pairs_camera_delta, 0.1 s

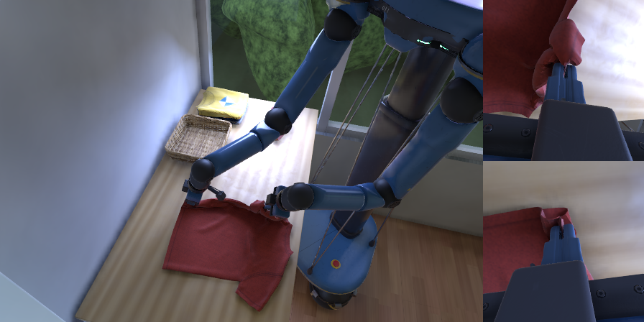R -183 145 1191, -28 51 81, 18 -80 57, 3. L 97 155 1116, -31 25 92, 19 -93 32, 3. Base. Camera 1036, 3 -66 -75

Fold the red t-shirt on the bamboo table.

R: position x=+0 y=+6 z=-5 rotation rx=+2.0 ry=-0.8 rz=+1.4 grip=+2 | L: position x=-4 y=+20 z=-10 rotation rx=+1.2 ry=+3.5 rz=+6.3 grip=-3 | base forward=+0 left=+0 turn_left=+0.0
